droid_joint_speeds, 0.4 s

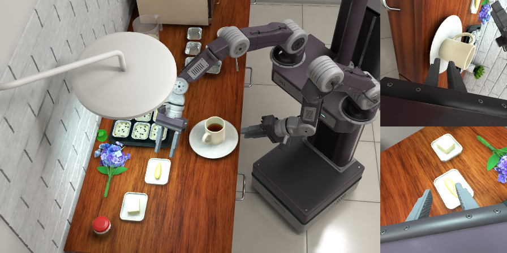R joints 8 61 59 50 33 -70, 716 -174 99, 60 33 -72, 44 -90 -4, 52. L joints -12 40 142 137 60 -91, 415 -48 82, 48 -70 -53, 30 -44 85, 17. Torso joints 587. Camera 1185 741 1623, -32 -50 -80, -79 61 -6

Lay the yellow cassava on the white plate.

[0.01, 0.19, -0.19, 0.36, -0.09, -0.38, 0.53, 0.00, 0.00, 0.00, 0.00, 0.00, 0.00, 0.84, 0.000]
